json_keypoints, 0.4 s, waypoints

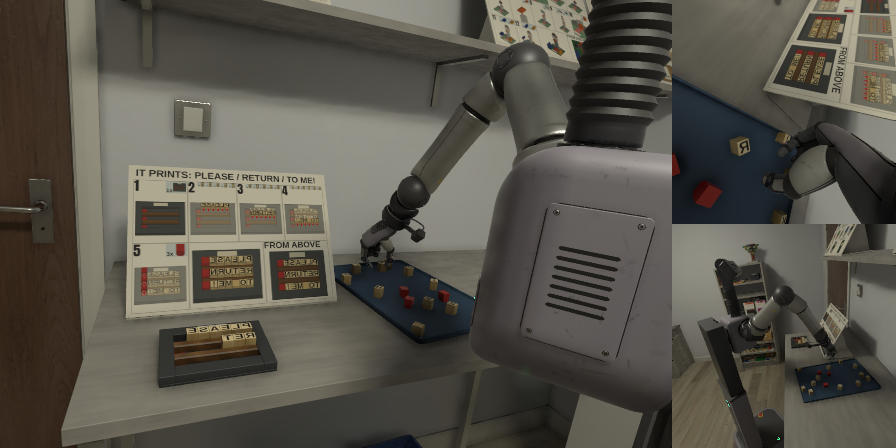R 409 -411 78, -7 -44 -90, 90 36 -24, 16, tips 13 20 104, 13 60 105, 5 37 62, -8 34 55. Base. Camera 74 439 379, 46 -86 -23, -86 -49 10
{"arm": {"points": [416.7, -358.7, 185.8, 392.8, -417.7, 82.5, 424.9, -404.8, 73.8], "thumb": [12.9, 19.8, 104.4], "index": [12.6, 59.7, 105.3], "middle": [5.2, 36.6, 62.2], "ring": [-8.3, 33.9, 55.4]}, "base": [0.0, 0.0, 0.000]}

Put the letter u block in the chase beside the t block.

{"arm": {"points": [428.5, -428.5, 186.7, 445.1, -486.1, 81.2, 470.8, -461.7, 78.0], "thumb": [12.8, 19.9, 104.4], "index": [12.5, 59.5, 105.3], "middle": [5.0, 36.9, 62.0], "ring": [-8.3, 33.9, 55.5]}}
